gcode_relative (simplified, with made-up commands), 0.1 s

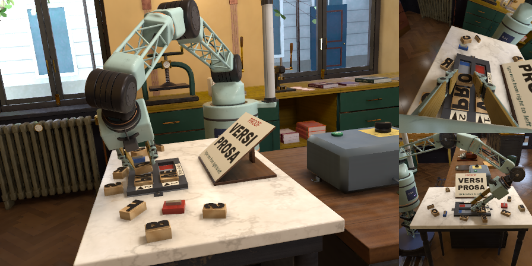R 859 -105 69, -69 -23 -69, -44 89 14, 50. Base. Camera 1707 354 356, -93 -29 -23, -28 96 -8

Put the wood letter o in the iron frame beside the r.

G91 G1 X1.0 Y-0.5 Z-2.9 A-0.2 B-0.1 C0.0 S44.7
